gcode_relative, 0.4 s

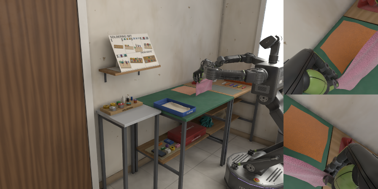R 597 -55 157, -1 -1 -100, 98 -17 -1, 0, tips 15 34 124, 21 47 125, 4 48 125, -12 47 121, -28 49 109. L 598 142 159, 1 1 -100, -97 23 -1, 0, tips 15 -36 126, 21 -50 125, 4 -49 127, -13 -47 122, -28 -49 109. Base. Camera -625 1938 711, 71 -63 -31, -66 -75 0

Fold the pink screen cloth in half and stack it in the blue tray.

G4 P0
